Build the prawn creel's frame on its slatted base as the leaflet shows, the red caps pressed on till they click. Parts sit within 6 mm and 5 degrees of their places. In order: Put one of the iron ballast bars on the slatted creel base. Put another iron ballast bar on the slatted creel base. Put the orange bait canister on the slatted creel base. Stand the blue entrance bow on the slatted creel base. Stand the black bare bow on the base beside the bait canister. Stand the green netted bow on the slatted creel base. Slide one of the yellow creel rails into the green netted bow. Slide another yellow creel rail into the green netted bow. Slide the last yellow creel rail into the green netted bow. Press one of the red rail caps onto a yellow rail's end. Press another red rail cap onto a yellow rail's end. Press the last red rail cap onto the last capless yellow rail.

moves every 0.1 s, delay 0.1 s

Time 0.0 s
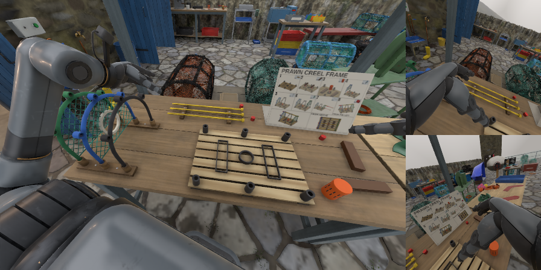C548 R592548302493567574598492516096t517487622i529606624m506607625r482607621e614530186 L456555360572562532545494411096t517513622i529394624m506393625r482393621e388587277

hold
Rm500498500
Rm500481499r501490501
Rm500456486r504458495
Ri500499500m500445464r505437468
Rm500459458r503450449
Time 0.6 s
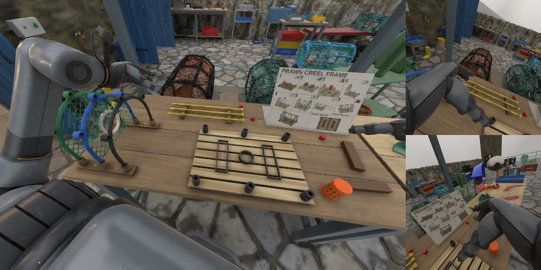C548 R592548302493567574598492516085t517487622i529606624m506572617r485576620e614529186 L456555360572562532545494411096t517513622i529394624m506393625r482393621e388587277

Rm500483470r501478455
Rm500496487
Rm500499494r500500492
Rm500500495
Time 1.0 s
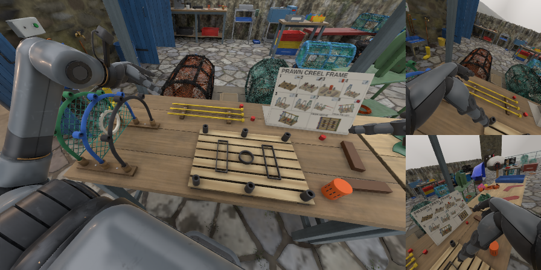C548 R592548302493567574598492516071t517487622i529605624m506544578r487540568e614530186 L456555360572562532545494411096t517513622i529394624m506393625r482393621e388587277

R500498500 L500498500
R500492500e500493500 L500492500e500492500
R500485500e500484500 L500485500e500485499
R500479500e500479500 L500479500e500479500
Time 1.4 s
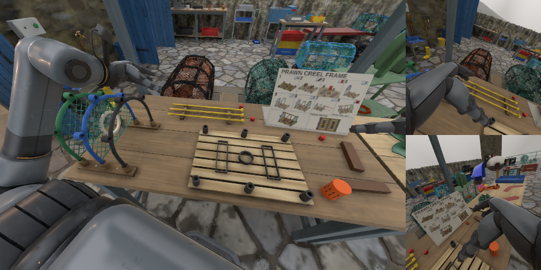C548 R592547302493567574598492516071t517487622i529605624m506544575r487540567e614529186 L456554360572562532545494411096t517513622i529394624m506393625r482393621e387587277

R500475499e500479500 L500475499e499477503
R500475500e500479500 L500475500e499477503
R500479500e500480500 L500479500e500479501
R500481500e500480500 L500481500e500481499
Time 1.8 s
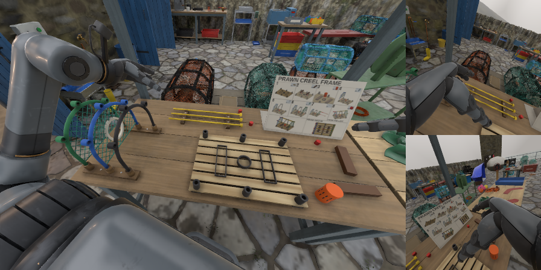C548 R592546302493567574598492516071t517487622i529605624m506544575r487540567e614530186 L456553360572562532545494411096t517513622i529394624m506393625r482393621e387587278

R500482500e500480500 L500481500e500481499
R500480500e500480500 L500480500e500480500
R500480500e500480500 L500480500e500480500
R500481500e500480500 L500481500e500481499
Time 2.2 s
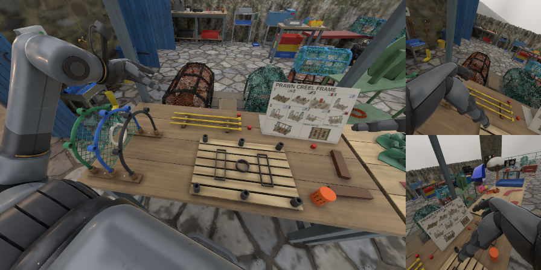C548 R592546302493567574598492516071t517487622i529605624m506544575r487540567e614529186 L456553360572562532545494411096t517513622i529394624m506393625r482393621e387586278

R500481500e500480500 L500481500e500481499
R500482500e500481499 L500483500e501482498
R500488499e500483499 L500488500e501486496
hold
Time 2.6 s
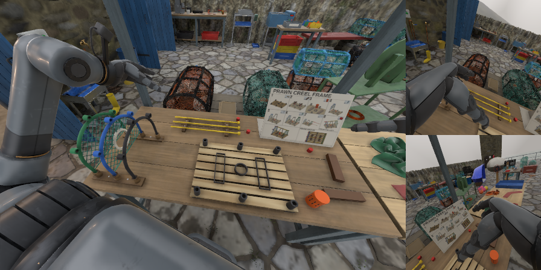C548 R592547302493567574598492516071t517487622i529605624m506544575r487540567e614530186 L456554360572562532545494411096t517513622i529394624m506393625r482393621e387587278

hold
hold
R500499501
hold
